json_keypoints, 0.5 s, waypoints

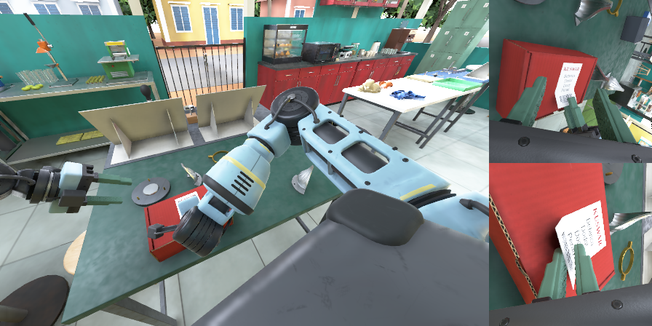R 469 -65 943, 71 -4 -70, 70 -5 71, 11. L 578 79 1035, 6 -75 -66, 1 -66 75, 56. Base. Head -33 41. Camera 148 -46 1389, 63 -41 -65, -55 -84 0
{"right": {"points": [384.2, -59.8, 1027.1, 458.2, -63.8, 931.5, 480.1, -65.3, 953.6]}, "left": {"points": [570.5, 168.6, 1114.8, 578.1, 53.8, 1063.8, 577.0, 104.3, 1006.8]}, "base": [0.0, 0.0, 0.000], "head": [-0.580, 0.713]}

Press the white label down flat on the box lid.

{"right": {"points": [375.2, -58.1, 1032.5, 451.8, -62.8, 939.5, 468.1, -63.8, 955.9]}, "left": {"points": [570.3, 168.6, 1115.3, 577.9, 53.8, 1064.2, 576.9, 104.3, 1007.2]}, "base": [-0.1, 0.0, 0.000]}
